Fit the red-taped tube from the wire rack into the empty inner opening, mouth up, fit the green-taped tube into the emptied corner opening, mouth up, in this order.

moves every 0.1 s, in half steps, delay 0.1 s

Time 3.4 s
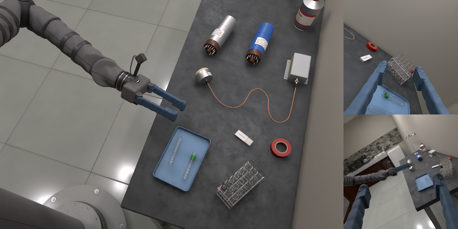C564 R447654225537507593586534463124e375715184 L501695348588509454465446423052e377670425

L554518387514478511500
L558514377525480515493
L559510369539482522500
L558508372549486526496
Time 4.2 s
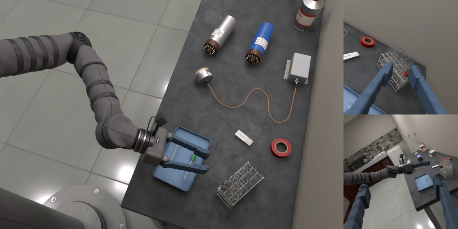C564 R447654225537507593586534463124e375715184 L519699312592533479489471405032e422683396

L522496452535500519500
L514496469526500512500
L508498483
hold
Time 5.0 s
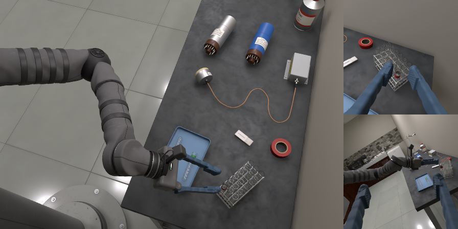C564 R447654224537507593586534463124e375715184 L525697299586551493491500400031e437679380

L512530501498500477500
L513538500497500469500
L515540500498502466500
L516538497498502468500
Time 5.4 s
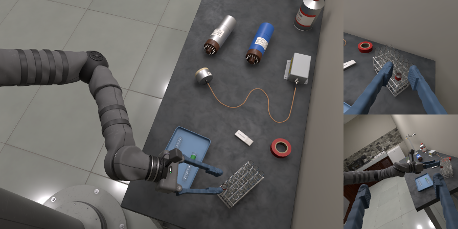C564 R447654225537507593586534463124e375715184 L527702299592539493492500400027e434683380

L517528499498502477500
L519520498498502486500
L521510497
L519506498
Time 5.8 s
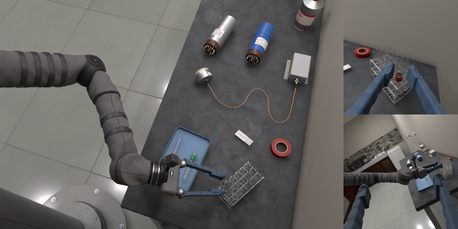C564 R447654225537507593586534463124e375715184 L530707299596527492492500400026e431687380

L514502498
hold
L503500501
L501500502500500500484
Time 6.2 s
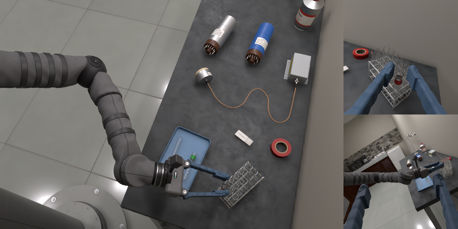C564 R447654225537507593586534463124e375715184 L532708298596526491491500400026e432687379

hold
hold
hold
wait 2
L500500500500500500494
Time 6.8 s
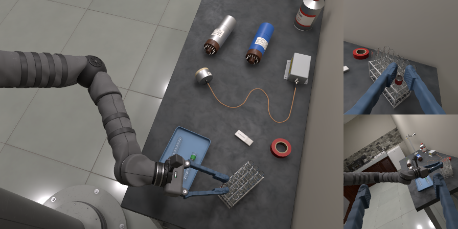C564 R447654224537507593586534463124e375715184 L533708299596526491491500400015e432686379

hold
L500500500500500500504
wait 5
L500486500
L500472500
L500458500
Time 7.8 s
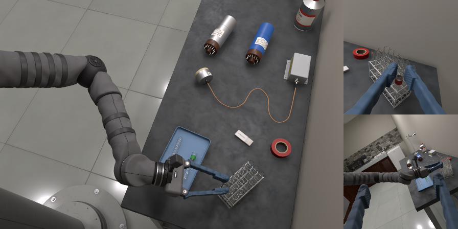C564 R447654224537507593586534463124e375715184 L533707299596526491491500400015e432686379

L500452500
L500440500
L500426500
L500416500
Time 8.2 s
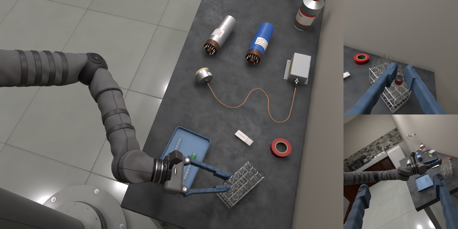C564 R447654224537507593586534463124e375715184 L533699299596526491491500400015e434684380

L500412500
L504412500
L513418505
L537440514
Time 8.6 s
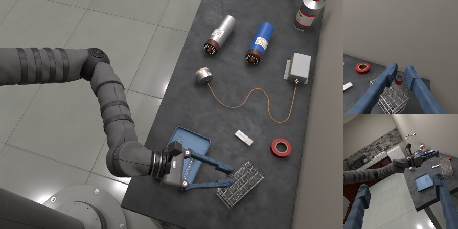C564 R447654225537507593586534463124e375715184 L533685299596526491491500400015e437679380

L559466523
L571490529
L567506526
L547518520
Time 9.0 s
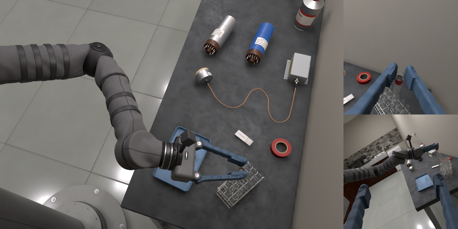C564 R447654225537507593586534463124e375715184 L541677302596526492491500400015e440674381

L526526512
L509520505
L503512501
hold
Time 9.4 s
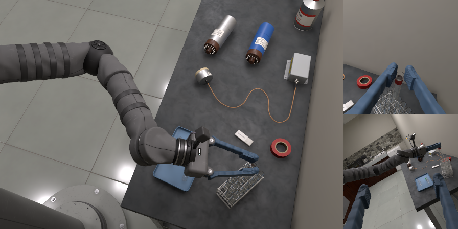C564 R447654225537507593586534463124e375715184 L547680305596526491491500400015e441673381

hold
hold
L500508500
L500518500
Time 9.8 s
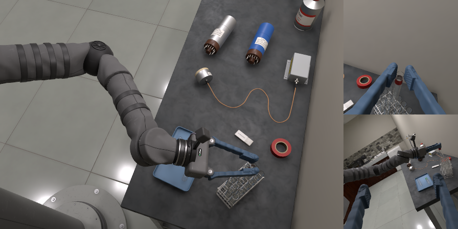C564 R447654224537507593586534463124e375715184 L547681305596526491491500400015e441673381

L500530500
L500538500
L500542500
L500544500
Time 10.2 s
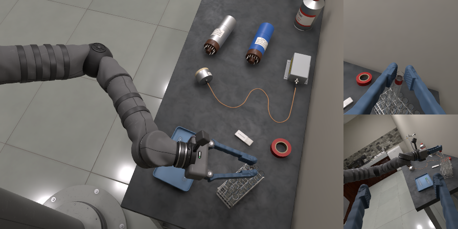C564 R447654224537507593586534463124e375715184 L547686305596526491491500400015e440675380

L500546500
L499548498
L500548500
L500548500
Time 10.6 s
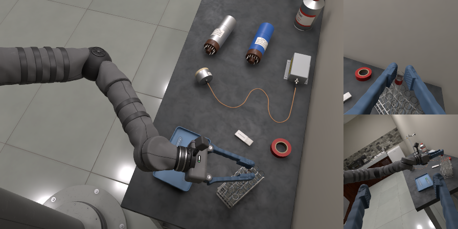C564 R447654225537507593586534463124e375715184 L547693305596526491491500400015e438678380

L498548501
L498546501
L500538500
L500528500500500500510
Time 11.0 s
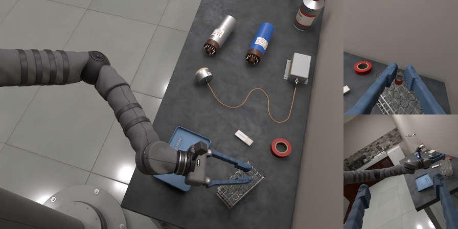C564 R447654225537507593586534463124e375715184 L547702304596526491491500400015e437681379

L500516500500500500507
hold
L500502500
hold
